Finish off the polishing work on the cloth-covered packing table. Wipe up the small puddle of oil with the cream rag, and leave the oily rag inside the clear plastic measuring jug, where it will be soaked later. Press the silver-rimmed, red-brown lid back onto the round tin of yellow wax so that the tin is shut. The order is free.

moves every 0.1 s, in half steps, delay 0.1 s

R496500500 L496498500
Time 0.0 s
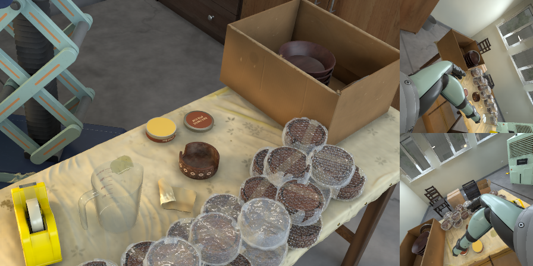C541 R459647559581555522522507403096t515488623i521606624m504606625r487607622e379671521 L485677667497513401408461497096t515512623i521394624m504394625r487393622e441699785

R496508491499496498500t500503501i500497501m500496500r500496500
R498524475497488497500t500507501i500493501m500493500r500493500 L497498499
R502542456493478494500t500510501i500490501m500490500r500490500e503624514
R504560440488472492500t500511500i500489500m500489500r500490500e485652532
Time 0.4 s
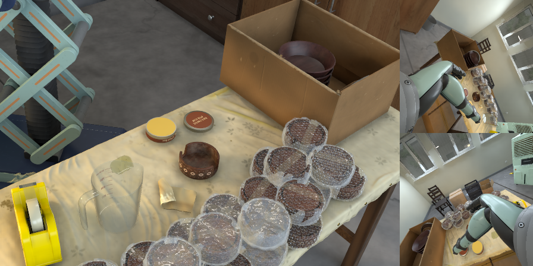C541 R459650556580554526528505404094t515493624i521600626m504601625r488601622e380680521 L485677668497513401408461498096t515512623i521394624m504394625r487393622e441699785

R504572429486470493500t500511500i500490500m500489500r500489500e472658548
R506578424484468491500t500511500i500490500m500489500r500489500e473642562
R510582423482468492500t500511500i500489500m500489500r500489500
R514584423481470495500t500511500i500489500m500489500r500489500
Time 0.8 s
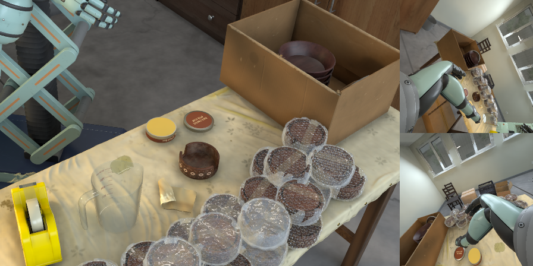C541 R461666541576553539549493413067t515506624i521587626m504588625r488588622e376714531 L485677667497513401408461498096t515512623i521394624m504394625r487393622e441700785

R518584426479472496500t500512500i500489500m500489500r500489500
R520584427475474497500t500510500i500489500m500488500r500489500
R526582429474478500500t500508500i500495500m500495500r500495500
R531580432472482500500t500502500i500496500m500495500r500495500
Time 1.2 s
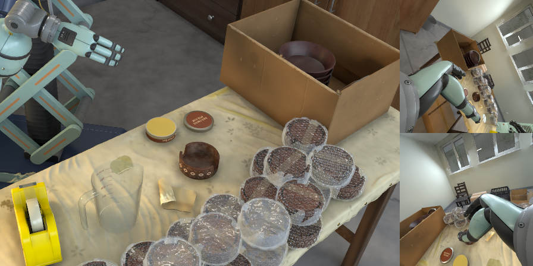C541 R465685525568558545566478428040t515519624i521573626m504574625r488574622e371729543 L485677667497513401408461497096t515512623i521394624m504394625r487393622e441700784

R536580438468488502500t500502500i500498500
R542580442464496506500t500502499i500496499r500498500
R545570452463504509500t501513498i500491499m500496499
R547558462463510509500t500501500i500501500m500500499 L496498501
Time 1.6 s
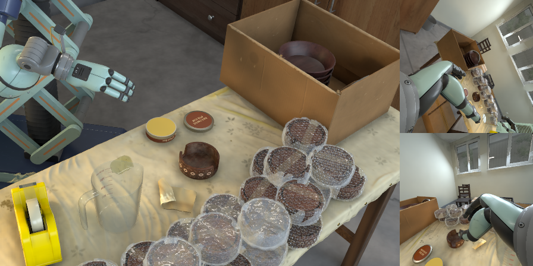C541 R474702512563570534571465439033t515522624i521570625m504571625r488571622e371731544 L485677667497513401408461497096t515512623i521394624m504394625r487393622e441700784

R547550472463516510500i500502501m500501500
R548544479465520510500
R549542482468520511500
R548546481471522514500
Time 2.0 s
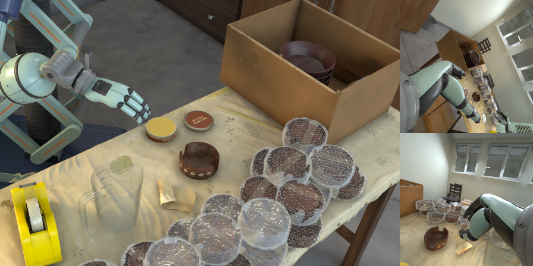C541 R484714504559580508568456441033t515523624i521570626m504571625r488571622e373731544 L485677668497513401408461497096t515512623i521394624m504394625r487393622e441699785

R549552478475526519500
R549556476480528521500
R547558477487528522500
R542560477495526526500
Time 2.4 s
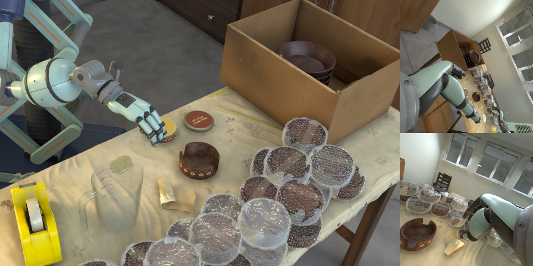C541 R495727498546588485563456437033t515523624i521570626m504571625r488571622e383732544 L485677668497513401408461497096t515512623i521394624m504394625r487393622e441699785

R535558475502528527500
R529556475509528527500
R523552478512524525500
R518548480516524524500
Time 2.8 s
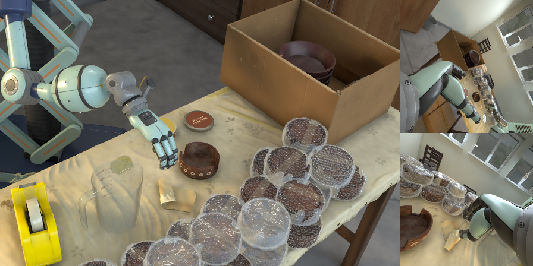C541 R502741493524595482557471423033t515523624i521570626m504571625r488571622e398730545 L485677668497513401408461497096t515512623i521394624m504394625r487393622e441699785

R513546480520524522500
R510544481522522522500
R507536484518518519500
R505526491513512512500
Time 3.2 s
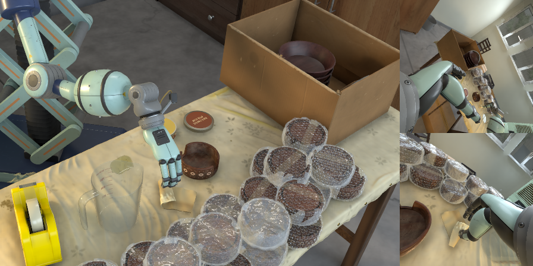C541 R505751489505600494547492412033t515523624i521570626m504571625r488571622e413725547 L485677668497513401408461497096t515512623i521394624m504394625r487393622e441699785

R500514496507508508500
R497506499
hold
hold
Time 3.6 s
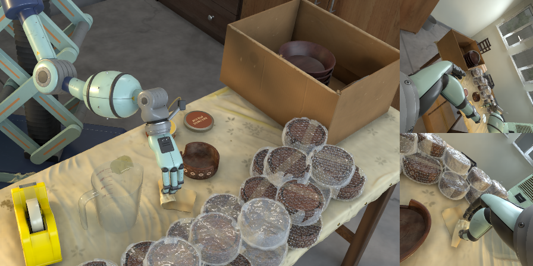C541 R506754488500600499543499410033t515523624i521570626m504571625r488571622e420722548 L485677668497513401408461498096t515512623i521394624m504394625r487393622e441699785

hold
hold
hold
R493496503
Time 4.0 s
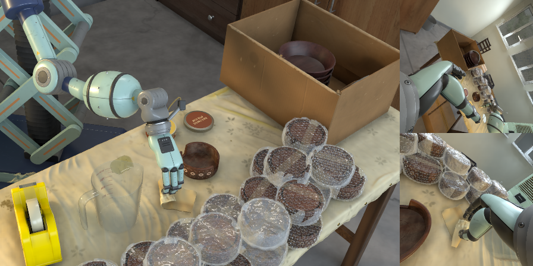C541 R506754488500600499543499410033t515523624i521570626m504571625r488571622e420722548 L485677667497513401408461498096t515512623i521394624m504394625r487393622e441699785

hold
R494498500
hold
hold
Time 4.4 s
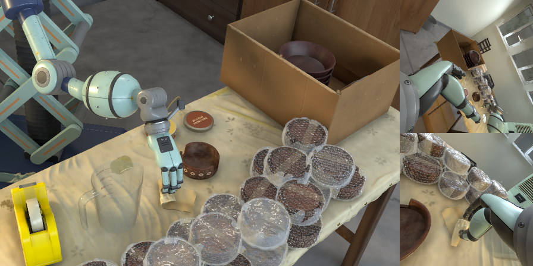C541 R505754488500600499543499410033t515523624i521570626m504571625r488571622e419722548 L485677668497513401408461498096t515512623i521394624m504394625r487393622e441699785

R491512499
R487526499
R489532500
R494526500
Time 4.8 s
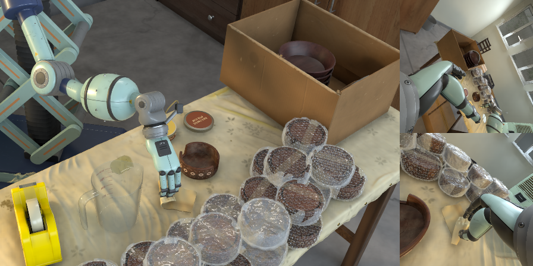C541 R504758487500600499543499410033t515523624i521570626m504571625r488571622e418723548 L485677668497513401408461498096t515512623i521394624m504394625r487393622e441699785

R494526502
R494522502
R496512501
hold
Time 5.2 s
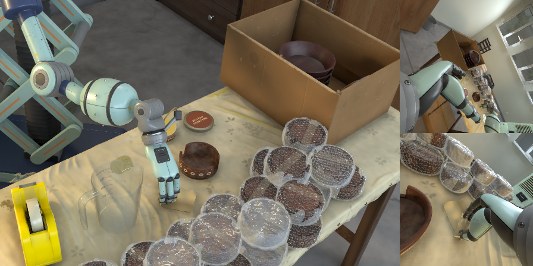C541 R504763487500600499543499410033t515523624i521570626m504571625r488571622e418725549 L485677668497513401408461498096t515512623i521394624m504394625r487393622e441699785

R496502501
hold
R495502504
R484502515502508499500i500501499
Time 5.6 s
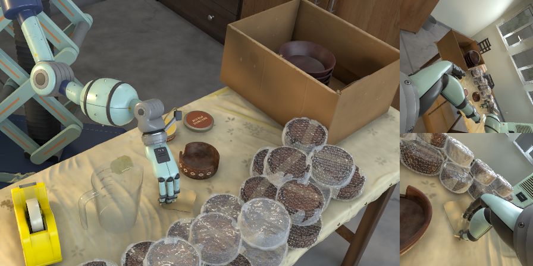C541 R504763487500600499543499410033t515523624i521570626m504571625r488571622e418725549 L485677668497513401408461498096t515512623i521394624m504394625r487393622e441699785

R475502529502516499500
R469502541500520500500
R464502545500524500500t499498501
R463502547500526500500t499497501
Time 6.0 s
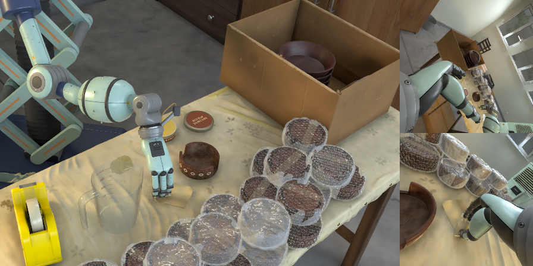C541 R499763494501600499532499405032t515525624i521571625m504571625r488571622e414729551 L485677668497513401408461498096t515512623i521394624m504394625r487393622e441699785

R463502547500526500500
R463502547500526500500t499496501
R461502544501524502500t499495501
R460502535501520502500e497512514
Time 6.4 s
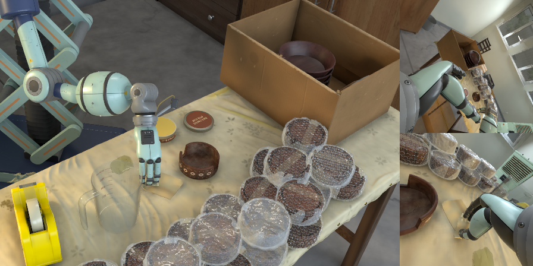C541 R492763503501600499514499401032t515525624i521571625m504571625r488571622e410735555 L485677668497513401408461498096t515512623i521394624m504394625r487393622e441699785

R460502523501514502500t499495500
R458504508501508502500
R461504499t499496500
R460502497
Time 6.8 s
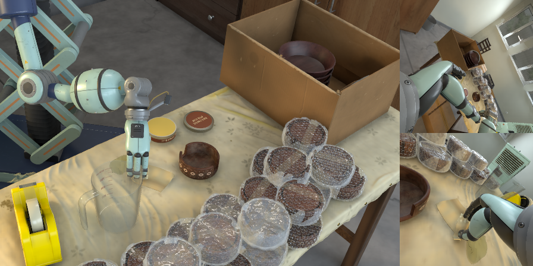C541 R485763507500600499505499400035t516522624i521571625m504571625r488571622e405738557 L485677668497513401408461498096t515512623i521394624m504394625r487393622e441699785

R461502500t498500500i500501500r500499500
R468502511500502500500t499508499i500498500m500498500r500495500
R473502524t500515497i500494499m500496499
R478502530t500517496i500492499m500495499
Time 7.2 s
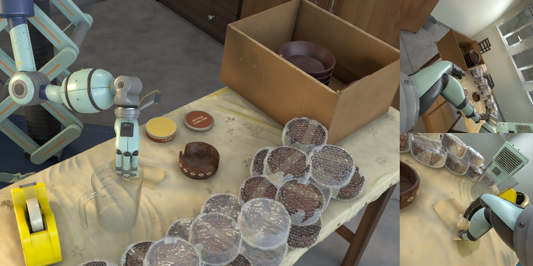C541 R478763508501600499504499400031t516525624i521571625m504570625r488569622e399740557 L485677667497513401408461498096t515512623i521394624m504394625r487393622e441699785

R480502532t500509498r500497500
R480500530t499501500i500498500r500497500
R477500522t499496502r500497500
R473500507t499495502i500501501r500497500
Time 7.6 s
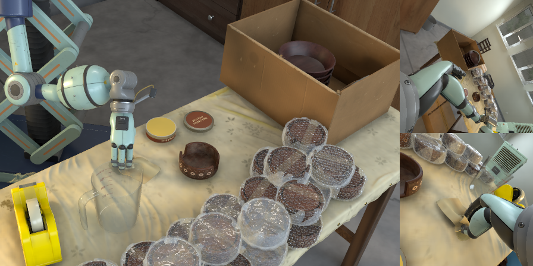C541 R474763514500600499504499400015t516536622i521564624m504567624r488565622e395743559 L485677668497513401408461498096t515512623i521394624m504394625r487393622e441699785

R470500490i500501501m500499501
R468500480t500497501r500498500
R470500478m500499501
R469500482m500499500r500498500
